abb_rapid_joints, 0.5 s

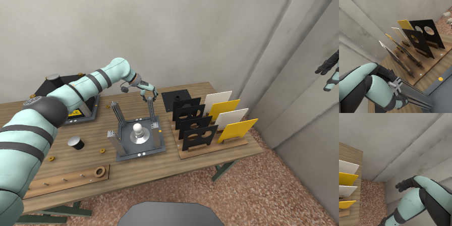R joints 90 105 -59 113 -131 106 -153, 442 -419 1207, 0 0 -100, 87 -50 0, 81, tips 13 -10 103, 18 89 104, 3 90 105. L joints 77 41 -60 59 128 -76 -27, 609 122 967, -3 -1 -100, -27 96 0, 27, tips 12 -17 104, 17 -57 106, 3 -58 105. Torso joints 268. Base. Head 2 42. Camera 129 2 1394, 67 3 -74, 3 -100 0
T_ROB_R: MoveAbsJ [90.3,104.6,-58.7,113.4,-130.6,106.1,-152.5], vmax, fine, tool0;
T_ROB_R: g_MoveTo 80.6;
T_ROB_R: Set_thumb [12.6,-10.3,103.3];
T_ROB_R: Set_index [17.8,89.0,104.3];
T_ROB_R: Set_middle [3.4,89.6,105.3];
T_ROB_L: MoveAbsJ [76.9,41.3,-60.5,59.4,128.2,-76.4,-26.9], vmax, fine, tool0;
T_ROB_L: g_MoveTo 27.4;
T_ROB_L: Set_thumb [12.2,-17.4,104.4];
T_ROB_L: Set_index [17.5,-57.0,105.9];
T_ROB_L: Set_middle [3.4,-57.7,105.0];
Set_torso [267.6];
Set_base [0.0,0.0,0.0];
Set_head [1.9,41.8];

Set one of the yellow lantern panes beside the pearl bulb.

T_ROB_L: MoveAbsJ [77.3,41.6,-60.4,59.9,128.5,-76.9,-26.3], vmax, fine, tool0;
T_ROB_L: g_MoveTo 34.9;
T_ROB_L: Set_thumb [13.2,-15.6,104.4];
T_ROB_L: Set_index [17.5,-63.1,105.9];
T_ROB_L: Set_middle [3.4,-62.0,105.0];
Set_head [2.0,41.8];
